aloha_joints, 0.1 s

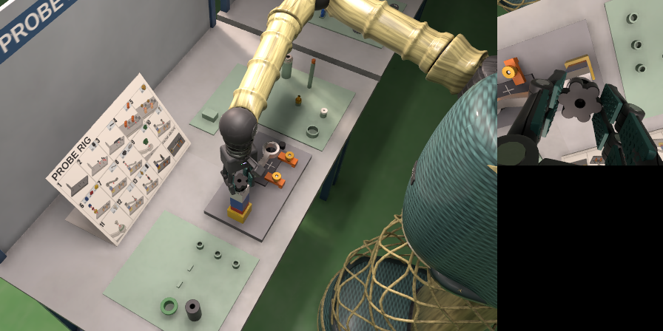R joints 98 22 82 110 95 83 133, 622 87 202, 0 0 -100, 72 70 0, 44. Torso joints 748. Base. Camera 401 727 1281, 16 -53 -83, -95 -31 1
[1.705, 0.392, 1.432, 1.922, 1.662, 1.447, 2.315, 0.39, 0.748, 0.000, 0.000, 0.000]

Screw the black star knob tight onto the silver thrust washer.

[1.713, 0.390, 1.421, 1.924, 1.664, 1.442, 2.762, 0.28, 0.748, 0.000, 0.000, 0.000]
